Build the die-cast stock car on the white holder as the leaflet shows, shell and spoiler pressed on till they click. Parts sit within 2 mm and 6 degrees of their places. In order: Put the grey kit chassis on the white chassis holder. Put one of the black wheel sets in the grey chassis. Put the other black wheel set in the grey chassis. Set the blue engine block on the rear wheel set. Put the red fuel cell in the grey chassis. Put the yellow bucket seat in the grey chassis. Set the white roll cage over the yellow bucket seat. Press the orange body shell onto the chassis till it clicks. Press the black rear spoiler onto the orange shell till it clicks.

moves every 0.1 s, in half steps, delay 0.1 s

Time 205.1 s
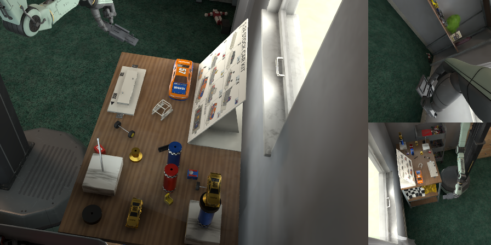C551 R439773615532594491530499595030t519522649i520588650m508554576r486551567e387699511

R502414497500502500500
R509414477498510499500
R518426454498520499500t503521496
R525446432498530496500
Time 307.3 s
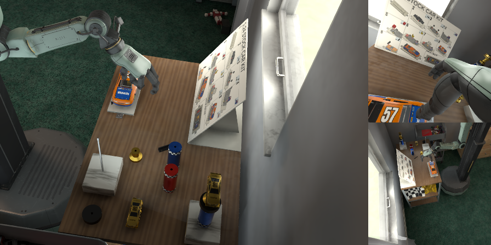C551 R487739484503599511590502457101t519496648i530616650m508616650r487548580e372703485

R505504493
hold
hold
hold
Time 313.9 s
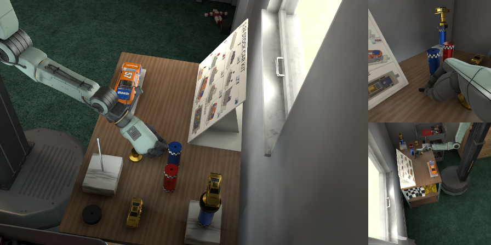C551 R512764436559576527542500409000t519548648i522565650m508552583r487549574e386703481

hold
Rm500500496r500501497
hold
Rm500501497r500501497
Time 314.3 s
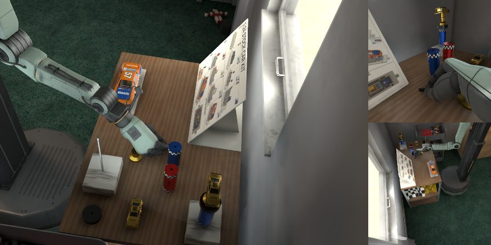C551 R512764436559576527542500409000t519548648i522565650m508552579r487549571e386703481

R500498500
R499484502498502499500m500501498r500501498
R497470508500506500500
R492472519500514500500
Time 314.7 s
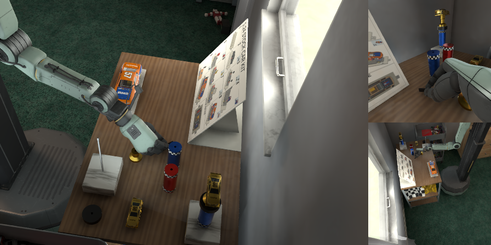C551 R512761436559576526540500409000t519548648i522565650m508553576r487550568e386703481

R488480531500520500500m500501500r500501499
R488484535500524500500
R486488537500526500500
R485492538500528500500
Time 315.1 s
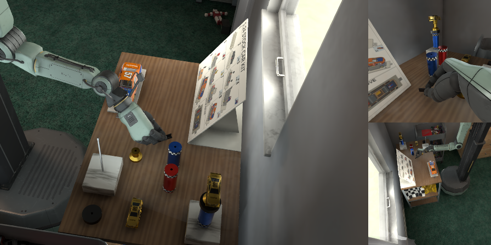C551 R509757442562577516525500403000t519548648i522565650m508554576r487551567e381703484

R482500543502532501500
R482502546503534500500
R483508545500532500500
R486516541500530500500
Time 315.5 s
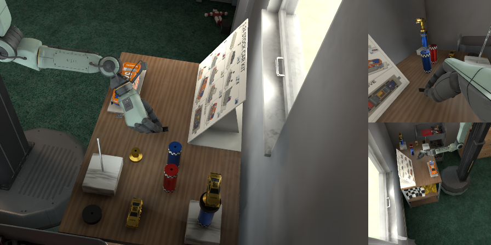C551 R505756451565576501501500400000t519548648i522565650m508554576r487551567e379703485

R492524529502520501500
R496528512502508501500
R499518502
R499508502
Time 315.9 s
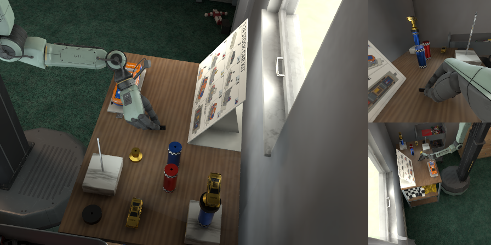C551 R504761456564576493489500401000t519548648i522565650m508554576r487551567e383703485

hold
hold
hold
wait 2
R499502502494510501500
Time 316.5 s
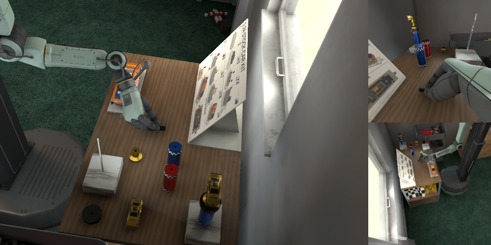C551 R504762456564576493489500401000t519548648i522565650m508554576r487551567e383703485

R499504504488518499500
R503506507486520500500
R504506505486518500500
R500506503
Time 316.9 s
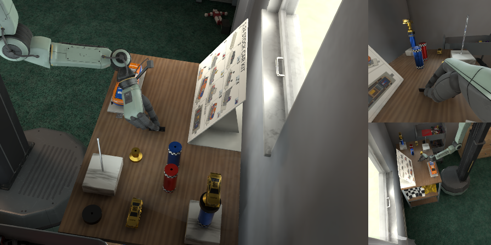C551 R504762456563575481479493403000t519548648i522565650m508554576r487551567e388702486

R498506499
R500504500500502500500
R500504500
hold
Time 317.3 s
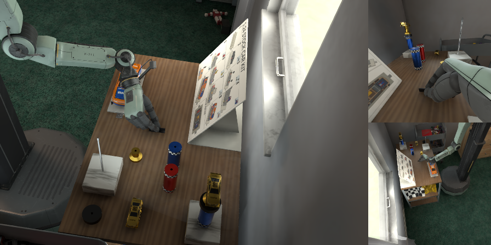C551 R504763456562574475474490404000t519548648i522565650m508554576r487551567e392702487

hold
Rt501508497i502490496
Rt500503499i500496499
Rt500499500i500501500
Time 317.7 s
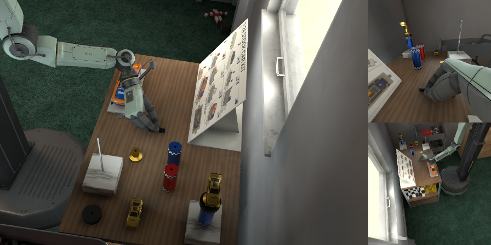C551 R504764456562574475474490404000t520548648i522565650m508554576r487551567e392702487

hold
Rt500499500i500501500
Rt500498500
Rt500496500i500502499
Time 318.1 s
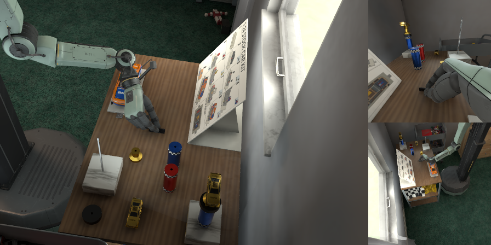C551 R504764456562574475474490404000t520548648i522568651m508554576r487551567e392702487

Rt499491500i499507499m500499503r500499504
Rt499488501i499509499m500499504r500498506
Rt499487501i499506500m500498509r500499508
Rt498489501m500499504r500499507
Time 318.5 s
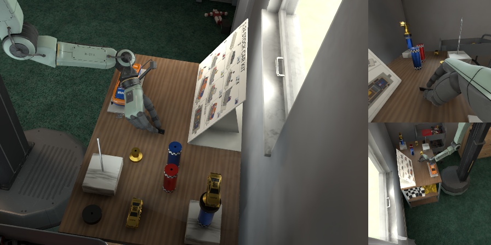C551 R504764456562574475474490404002t521542648i521573650m508554578r487550570e392702487

Rt498492501m500497506r500499506
Rm500499504r500499504
Rt497495501
Rt497496501m500501502r500500501
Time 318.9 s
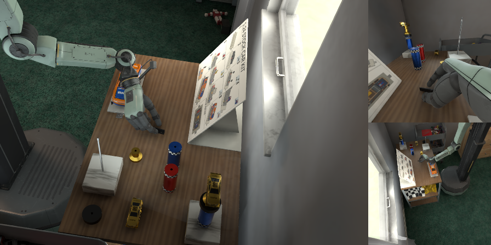C551 R504763456562574475474490404009t521535648i521576650m508551586r487549578e392702487

Rt497497501m500501502
Rt497498501
R502500501m500501502
R500482500500498500500t496498500
R500460500502494501500t497499500
R501448498502484504500t500503499
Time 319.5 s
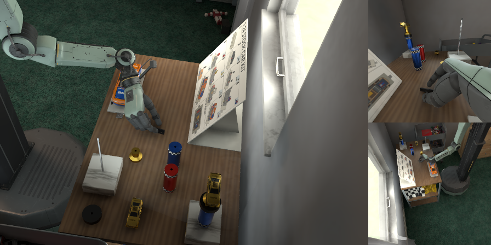C551 R504762456562574476474490404011t518534649i521575650m508552589r487549579e391702487

R501450496501472506500t502504500
R502458494501466506500
R502468494501466506500
R502474494500466507500t501501500
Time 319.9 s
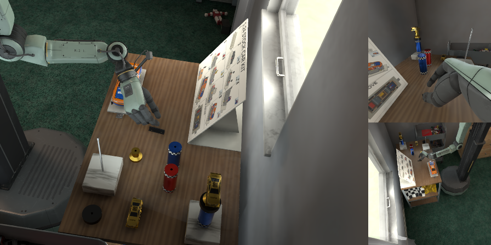C551 R504752456562577489493491401008t519537649i521575650m508552589r487549579e382703485

R503478495500464507500
R503478495501464506500
R503480495499464504500
R503482495498464506500
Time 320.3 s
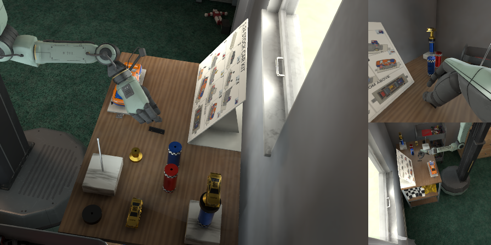C551 R504746456559581506520492402007t519538649i521575650m508552589r487549579e375703485

R503484495497466508500
R503484495497466508500
R505486496498464506500
R505486496498464506500
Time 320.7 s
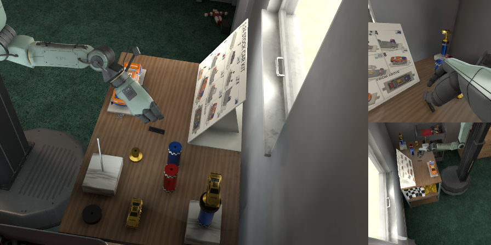C551 R505743455551584519546492411007t519538649i521575650m508552589r487549579e374703485

R505486496495464507500
R505490496495464507500
R504494498497466505500
R503496500498480503500
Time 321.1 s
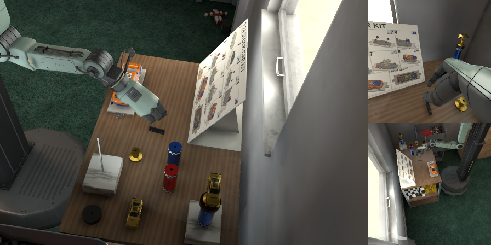C551 R506740455540587530568493427007t519538649i521575650m508552589r487549579e378703485

hold
hold
hold
Rt500499500i500502501m500500501
Rt500488502i500515503m499501513
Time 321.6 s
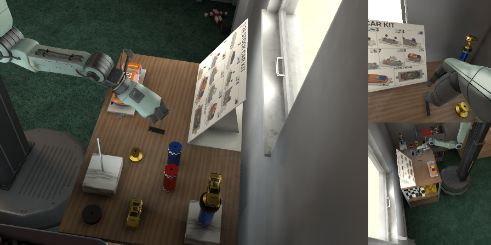C551 R506740455536588532575494434007t519538649i521575650m508552589r487549579e380703484

Rt499470503i504532503m498515539
Rt500458500i508542499m497543555
Rt500461497i507533497m501564545
Ri507520496m502556522
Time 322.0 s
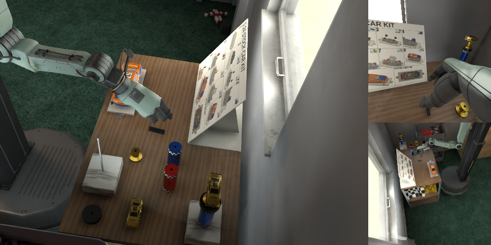C551 R506740455536588532574494434040t519519652i522598653m507557616r487549579e380703484

Rm502535504
Ri502503499m501515499
hold
hold
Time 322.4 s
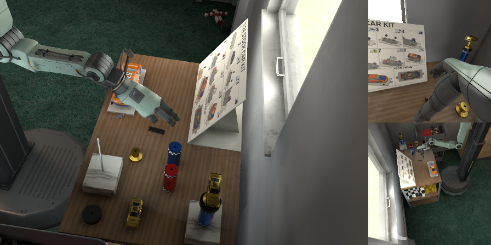C551 R506740455536588532574494434115t519488648i531625649m508623650r487549579e380703484

Rm500501500
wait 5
R500500500500496500500t500502501i500498501m500499501
R503500500499484502500t500508501i500493501m500495500
R504500498495470504500t500511501i500490501m500492500
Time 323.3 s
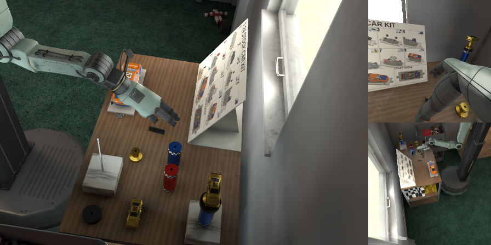C551 R506740455535588533576494436115t519488648i531625649m508626650r487549579e380703484

R505500496494464505500t500512501i500489500m500490500
R507502497494464505500i500490499m500490500
R507502497495464504500t500506500i500490500m500489500
R506502499495464504500i500490500m500489500
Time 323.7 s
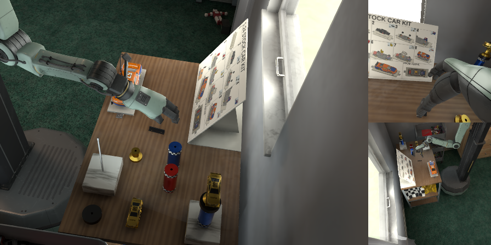C551 R507740455523590537591494458091t519502651i530610650m508613650r487549579e387703480

R504504498493464503500t500501498i500489500m500489500
R506504499493464503500t500504499i500489500m500489500
R506504499493466503500t500508500i500489500m500489500
R504504501493464503500t500510500i500489500m500489500
